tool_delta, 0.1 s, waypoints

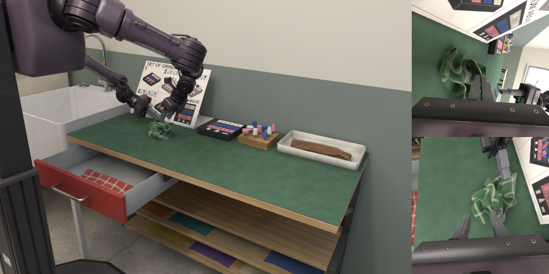R -166 483 1386, -46 82 34, 59 0 81, 40. L -217 526 1520, 83 41 -38, 37 -91 -17, 2. Base. Camera 1404, 1 38 92, 100 -2 0

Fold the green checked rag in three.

R499500500500499500500 L500499500500500500498 B500500500
